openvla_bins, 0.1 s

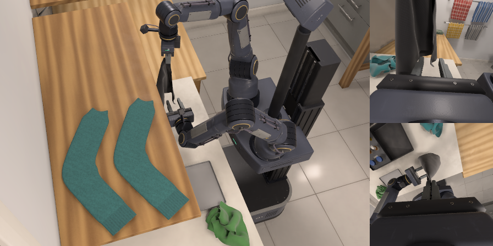R -65 -247 1482, -4 57 82, 1 -82 57, 2. L -49 -89 1666, -30 -70 65, 95 -23 20, 38. Base. Camera 1466, 3 -57 -82

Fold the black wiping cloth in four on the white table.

128 128 128 128 128 128 0 128 128 128 128 128 128 0 128 128 128
